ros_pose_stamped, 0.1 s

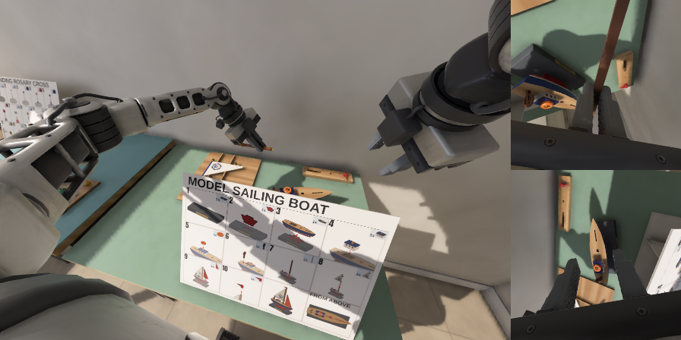R 407 -106 1158, 43 1 -90, -81 -44 -40, 40. L 577 168 999, 18 -57 -80, 88 -28 39, 8. Base. Head 19 44. Camera 118 27 1345, 68 24 -69, 33 -94 0
right_pose: {position: {x: 0.4067, y: -0.1056, z: 1.1585}, orientation: {x: -0.827, y: 0.517, z: -0.185, w: 0.125}}
right_gripper: {position: 0.0403}
left_pose: {position: {x: 0.5770, y: 0.1681, z: 0.9990}, orientation: {x: 0.796, y: 0.519, z: -0.086, w: 0.301}}
left_gripper: {position: 0.0077}
base: {forward: 0.0000, left: 0.0000, turn_left: 0.000}
head: {pan: 0.335, tilt: 0.761}

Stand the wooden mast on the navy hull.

right_pose: {position: {x: 0.4272, y: -0.0541, z: 1.1546}, orientation: {x: -0.865, y: 0.409, z: -0.218, w: 0.193}}
left_pose: {position: {x: 0.5493, y: 0.1303, z: 1.0402}, orientation: {x: 0.817, y: 0.451, z: -0.178, w: 0.313}}
left_gripper: {position: 0.0000}
head: {pan: 0.333, tilt: 0.761}
